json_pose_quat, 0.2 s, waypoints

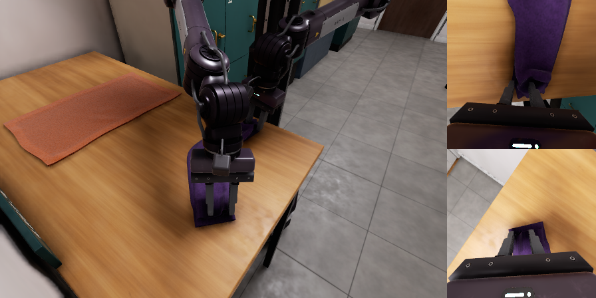R 555 44 825, 29 10 -95, 40 -92 3, 30. L 252 33 825, -5 -10 -99, -37 -92 11, 30. Base. Camera 802 133 1227, -69 -24 -68, -35 94 2
{"right": {"position": [0.555, 0.044, 0.825], "rotation": [0.018, -0.966, -0.205, -0.154], "gripper": 0.030}, "left": {"position": [0.252, 0.033, 0.825], "rotation": [0.052, 0.980, -0.192, -0.013], "gripper": 0.030}, "base": [0.000, 0.000, 0.000]}

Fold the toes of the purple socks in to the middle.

{"right": {"position": [0.548, 0.056, 0.826]}, "left": {"position": [0.258, 0.045, 0.825]}}
